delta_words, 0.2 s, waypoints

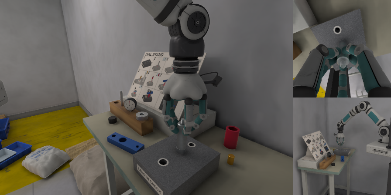R 93 208 360, 1 100 0, -60 0 -80, 23, tips 0 -17 146, 16 -9 146, 15 14 146, -10 18 147, -17 -7 146. Camera 342, -1 32 95, 100 2 0

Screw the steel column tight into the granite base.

R left 2 up 1 near 1 cw 5 close 17t501520487i475520480m476481481r511471480l525508483
